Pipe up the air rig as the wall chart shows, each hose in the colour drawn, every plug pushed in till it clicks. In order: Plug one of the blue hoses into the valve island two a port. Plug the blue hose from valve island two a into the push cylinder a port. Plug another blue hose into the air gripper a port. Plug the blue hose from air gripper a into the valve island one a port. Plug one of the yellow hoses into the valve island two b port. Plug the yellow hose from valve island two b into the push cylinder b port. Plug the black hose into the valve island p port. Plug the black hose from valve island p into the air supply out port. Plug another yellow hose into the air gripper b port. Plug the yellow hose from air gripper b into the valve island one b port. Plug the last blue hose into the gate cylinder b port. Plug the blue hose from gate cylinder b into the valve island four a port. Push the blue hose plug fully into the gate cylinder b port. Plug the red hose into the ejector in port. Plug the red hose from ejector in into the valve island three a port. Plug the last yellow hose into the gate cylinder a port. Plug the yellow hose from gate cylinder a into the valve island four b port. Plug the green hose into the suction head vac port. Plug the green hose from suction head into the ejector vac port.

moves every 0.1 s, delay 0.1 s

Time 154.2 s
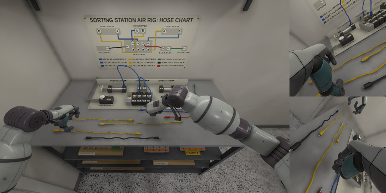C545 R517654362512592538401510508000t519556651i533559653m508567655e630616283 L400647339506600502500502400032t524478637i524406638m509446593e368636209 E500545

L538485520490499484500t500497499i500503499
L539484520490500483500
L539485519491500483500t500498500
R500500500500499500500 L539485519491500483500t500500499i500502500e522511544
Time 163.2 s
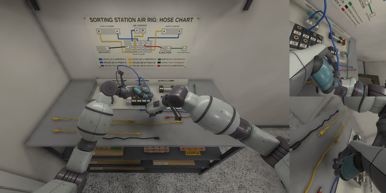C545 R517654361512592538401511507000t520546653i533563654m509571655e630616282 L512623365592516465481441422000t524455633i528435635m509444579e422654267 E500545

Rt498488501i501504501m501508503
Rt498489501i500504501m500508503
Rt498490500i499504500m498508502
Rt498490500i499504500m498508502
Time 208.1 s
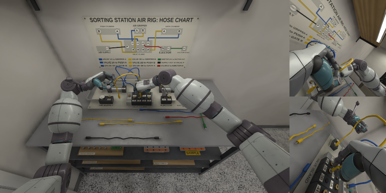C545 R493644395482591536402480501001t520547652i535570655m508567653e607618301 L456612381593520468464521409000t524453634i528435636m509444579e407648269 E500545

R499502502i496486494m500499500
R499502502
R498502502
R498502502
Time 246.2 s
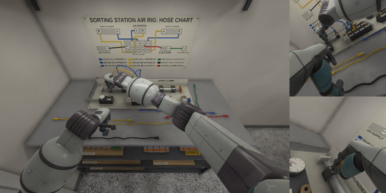C545 R429652428478591535436459565000t522555652i535564655m508563654e549611322 L448649335499600505510505401035t523480640i523404642m509446593e384648227 E500545

Rt500502499i498496499m501497499
Rt499500500i498497499m501498499
R501506500t500501500m501497499
R502506499t500503499i498496498
R503505498m500496499
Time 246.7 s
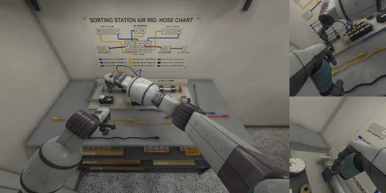C545 R430652428478591535436459565000t522554652i535564655m508564654e549611322 L448648335499600505510505401035t523480640i523404642m509446593e384648228 E500545

R503504497t500504498i497494498m500495498
R504504496t500505498
R504504495t500506498m500493497
R505504495t500506498i497492497
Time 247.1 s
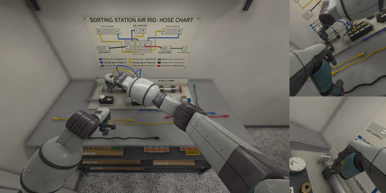C545 R431652427478591535436460566000t522555651i535566655m508565655e551611322 L448649335500600505510505401035t523480640i523404642m509446593e384648227 E500545

R505504494t501506498i497491496m500491496
R504504495t501507497
Rt502509497i498492497m500491496
Rt502510496m500492496
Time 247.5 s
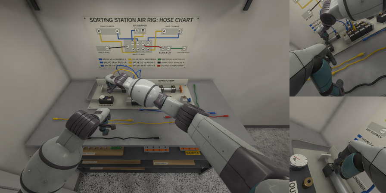C545 R432653426479591535436460566000t521555651i534564654m508564655e553613321 L448649335500600505510505401035t523480640i523404642m509446593e384648227 E500545

Rt502511496i497491497
Rm501506500
hold
Ri498491496
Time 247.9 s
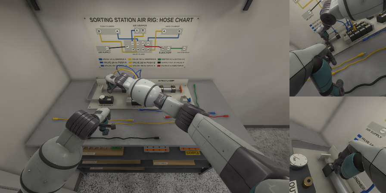C545 R433653426479591535436460566000t521555651i533564655m509565654e553612321 L448648335500600505510505401035t523480640i523404642m509446593e384648227 E500545

Rm501507501
Rm502507501
Rm503507501
Rm503508502
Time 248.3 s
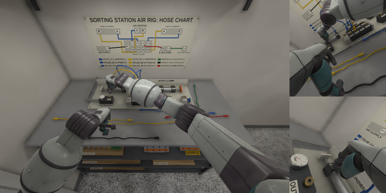C545 R433653426479591535436460566000t521557651i534565655m509571654e553613321 L448648335500600505510505401035t523480640i523404642m509446593e384648227 E500545

Rm503510503
Rm502511503
Rm500511503
Rm499512503
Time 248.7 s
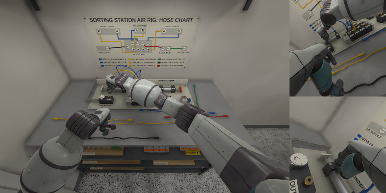C545 R433653426479591535436460566000t520557650i534564655m512579656e553613321 L448649335499600505510505401035t523480640i523404642m509446593e384648227 E500545

Rm498512503
Rm498511502
Rm499509500
Rm502506499
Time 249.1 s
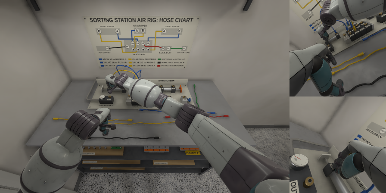C545 R432653426479591535436460566000t520557650i534564655m509592659e553613321 L448649335500600505510505401035t523480640i523404642m509446593e384648227 E500545

Rm504505498
Rm504506499
Rm504507499
Rm503509499
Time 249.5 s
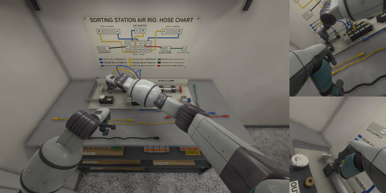C545 R432653426479591535436460566004t520557650i534564655m512600658e553613321 L448649335500600505510505401035t523480640i523404642m509446593e384648227 E500545

Rm498508499
Rm496508499
Rm496508499
Rm495508498
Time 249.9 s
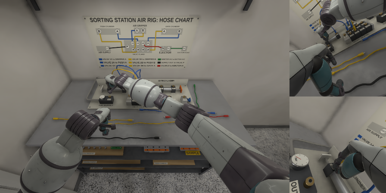C545 R432653426479591535436460566009t520557650i534564655m512610657e553613321 L448649335500600505510505401035t523480640i523404642m509446593e384648227 E500545

Rm495508498
hold
R501499501
R501496501
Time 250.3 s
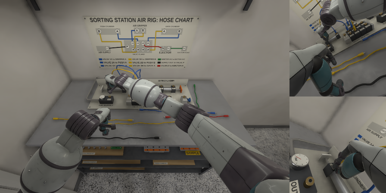C545 R432653426479591535436460566014t520557650i534564655m506619655e553613321 L448649335500600505510505401035t523480640i523404642m509446593e384648227 E500545

R501494500m500501500
R500493500
R500495500
hold
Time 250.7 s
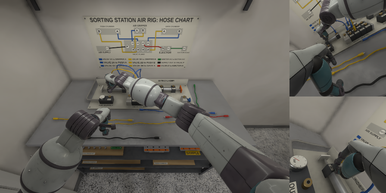C545 R433651426479591535436460566015t520557650i534564655m506621655e553612321 L448649335500600505510505401035t523480640i523404642m509446593e384648227 E500545

hold
R500500500
hold
Rt501480503i500511500m503468501
